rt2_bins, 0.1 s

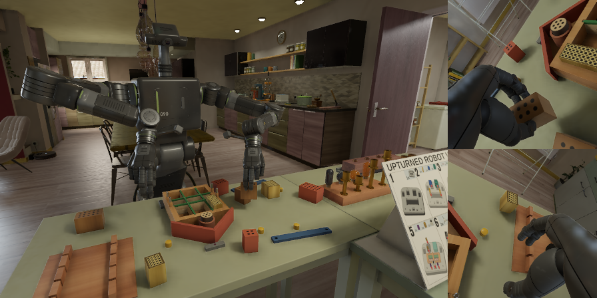R 430 -199 152, 0 -1 -100, 91 -42 0, 66, tips 15 6 125, 24 87 126, 6 87 126, -10 40 66, -21 40 59. L 473 143 105, 0 0 -100, -82 57 0, 29, tips 15 -24 124, 24 -68 126, 6 -69 125, -9 -41 57, -21 -40 52. Base. Camera 1147 -336 462, -84 47 -26, 49 87 -1

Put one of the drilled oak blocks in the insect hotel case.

0 128 128 128 128 128 128 81 128 128 128 128 128 128 128 128 128 128 128 128 128 128 128 114 117 139 128 128 103 215 128 128 128 128 128 128 128 128 128 128 128 128 128 128 128 128 128 128
